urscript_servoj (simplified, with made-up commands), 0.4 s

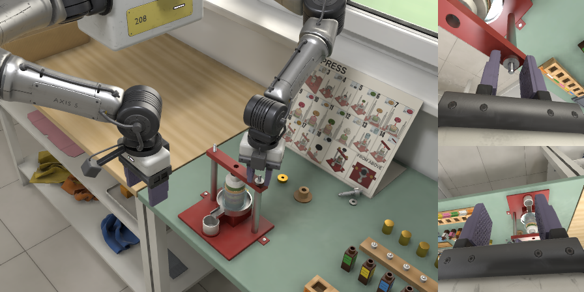R joints 111 61 -124 112 94 -72 -43, 471 -341 327, 0 0 -100, -100 0 0, 60. L joints 84 6 -109 83 86 -69 -160, 504 -49 202, 0 0 -100, 86 52 0, 30. Torso joints 454. Base. Camera 1067 -728 994, -56 54 -63, 68 73 2
right: servoj([1.9298, 1.0610, -2.1572, 1.9511, 1.6350, -1.2605, -0.7434])
right: rq_move(91)
left: servoj([1.4659, 0.1012, -1.9111, 1.4408, 1.5063, -1.2074, -2.8009])
left: rq_move(175)
set_torso([0.454])
set_base([0.000, 0.000, 0.0000])

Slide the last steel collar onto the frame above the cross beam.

right: servoj([1.9312, 1.0618, -2.1569, 1.9514, 1.6358, -1.2621, -0.7441])
left: servoj([1.5510, 0.2660, -1.8932, 1.6963, 1.5035, -1.2458, -2.2929])
